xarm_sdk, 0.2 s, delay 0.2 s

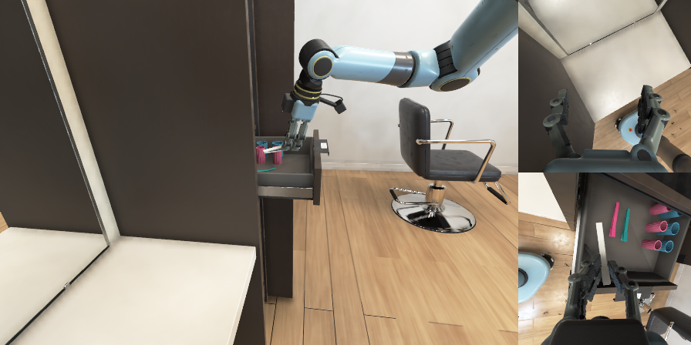R 393 -489 1012, 28 -28 -92, 21 -92 34, 12. L 639 224 1119, 43 -30 -85, -51 -86 4, 104. Camera 343 207 1244, 18 -89 -41, -98 -17 -5
right.set_servo_cartesian([393.3, -488.7, 1012.4, 159.8, -11.4, 17.2])
right.set_gripper_position(99)
left.set_servo_cartesian([638.8, 224.0, 1119.0, 177.0, -31.1, -29.2])
left.set_gripper_position(850)

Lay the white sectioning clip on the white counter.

right.set_servo_cartesian([387.6, -402.5, 976.3, 161.3, -17.3, 21.4])
right.set_gripper_position(0)
left.set_servo_cartesian([638.7, 224.0, 1119.1, 177.1, -31.2, -29.2])
